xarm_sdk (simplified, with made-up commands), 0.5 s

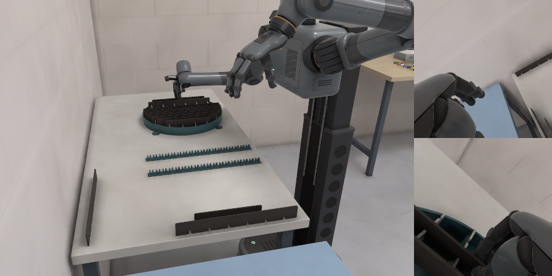R 390 -623 66, -3 -4 -100, -6 -100 4, 7, tips 17 35 123, 25 59 125, 6 58 125, -13 42 57. L 469 415 454, 0 1 -100, -100 -9 -1, 96, tips 17 13 122, 29 -106 123, 6 -107 125, -18 -107 121. Base. Camera 850 1177 725, -29 -85 -44, -94 33 0
right.set_servo_cartesian([390.2, -623.4, 66.0, 177.5, 1.7, -3.7])
right.set_gripper_position(66)
right.move_thumb(16.7, 34.8, 122.9)
right.move_index(24.6, 59.1, 125.0)
right.move_middle(5.6, 58.3, 124.7)
right.move_ring(-13.4, 41.8, 57.4)
left.set_servo_cartesian([469.2, 415.2, 453.9, -179.7, 0.3, -85.0])
left.set_gripper_position(850)
left.move_thumb(16.9, 12.6, 122.0)
left.move_index(29.1, -106.0, 123.5)
left.move_middle(5.6, -106.9, 124.6)
left.move_ring(-18.0, -107.0, 121.0)
base.move(0.0, 0.0, 0.0)

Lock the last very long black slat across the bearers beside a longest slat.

right.set_servo_cartesian([390.1, -623.7, 103.7, 177.5, 1.7, -3.7])
right.set_gripper_position(91)
right.move_thumb(16.7, 33.3, 123.9)
right.move_index(24.4, 59.7, 125.0)
right.move_middle(5.6, 60.5, 124.7)
right.move_ring(-13.3, 39.9, 66.0)
left.set_servo_cartesian([469.3, 415.4, 453.9, -179.7, 0.3, -85.0])
